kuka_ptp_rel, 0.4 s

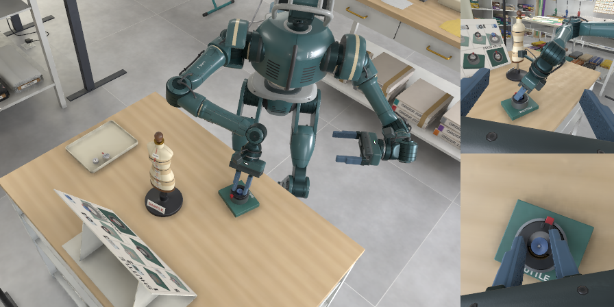R joints 84 31 -97 104 -127 83 96, 522 -120 65, 47 -13 -87, -30 -95 -2, 29. L joints 37 40 -11 97 -54 78 -62, 466 164 285, 3 -100 -7, -99 -2 -13, 110. Torso joints 299. Base. Camera 1412 -119 1242, -66 -4 -75, -13 99 7

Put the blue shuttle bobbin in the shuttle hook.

R: PTP_REL {A1 2.95, A2 3.77, A3 2.77, A4 7.60, A5 3.51, A6 7.90, A7 6.12}
R: GRIP(58.4)
